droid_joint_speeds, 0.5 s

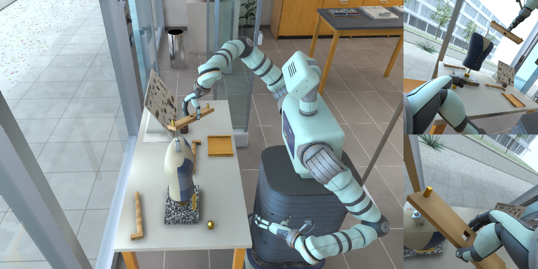R joints 143 41 -101 81 -98 100 -103, 518 -1 440, -8 32 -94, 75 -60 -27, 39, tips 12 12 105, 20 64 106, 5 64 105. L joints -37 21 34 133 138 -87 27, 214 278 151, -3 -94 -34, -100 3 1, 81, tips 12 25 95, 18 -103 95, 3 -104 96. Torso joints 206. Base. Camera 504 955 1142, -2 -77 -64, -100 3 -1

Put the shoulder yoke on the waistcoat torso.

[-0.02, -0.35, 0.00, -0.48, -0.06, -0.14, -0.68, 0.70, 0.000, 0.000, 0.000, 0.000, 0.000, 0.000, 0.000, 0.000, 0.000, 0.00, 0.00, 0.00, 0.00, 0.00, 0.00, 0.00, 0.00, 0.000, 0.000, 0.000, 0.000, 0.000, 0.000, 0.000, 0.000, 0.000, 0.000, 0.000, 0.000, 0.000]
